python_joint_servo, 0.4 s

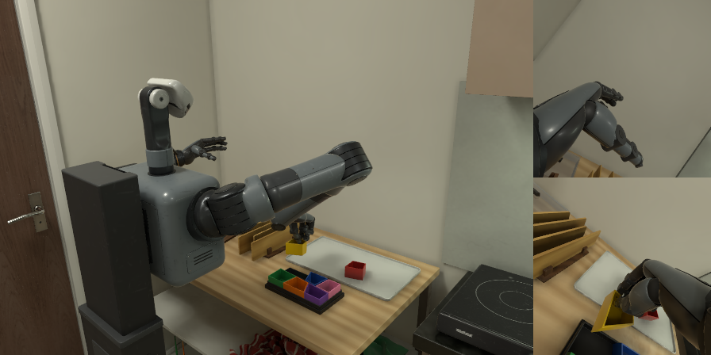R joints 99 54 -118 126 34 -59 117, 532 -46 126, 6 1 -100, 100 2 6, 0, tips 17 41 123, 24 55 124, 6 52 124, -13 42 57. L joints -1 22 35 132 81 -54 42, 521 341 388, 49 -87 -8, -84 -44 -32, 96, tips 17 13 122, 29 -106 123, 6 -107 125, -18 -107 121. Torso joints 660. Base. Camera -517 -899 795, 69 66 -31, 68 -73 -3
right.servo_j([1.735, 0.945, -2.059, 2.197, 0.599, -1.033, 2.038])
right.gripper.move(0.000)
right.move_thumb(0.017, 0.041, 0.123)
right.move_index(0.024, 0.055, 0.124)
right.move_middle(0.006, 0.052, 0.124)
right.move_ring(-0.013, 0.042, 0.057)
left.servo_j([-0.020, 0.383, 0.618, 2.300, 1.409, -0.942, 0.735])
left.gripper.move(0.096)
left.move_thumb(0.017, 0.013, 0.122)
left.move_index(0.029, -0.106, 0.123)
left.move_middle(0.006, -0.107, 0.125)
left.move_ring(-0.018, -0.107, 0.121)
torso.move(0.660)
base.move(0.000, 0.000, 0.000)

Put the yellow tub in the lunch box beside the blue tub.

right.servo_j([1.741, 1.070, -2.128, 2.231, 0.441, -0.771, 1.828])
right.move_thumb(0.022, 0.074, 0.105)
right.move_index(0.023, 0.037, 0.115)
right.move_middle(0.006, 0.034, 0.114)
right.move_ring(-0.013, 0.041, 0.057)
left.servo_j([-0.018, 0.385, 0.618, 2.301, 1.406, -0.942, 0.740])
torso.move(0.659)
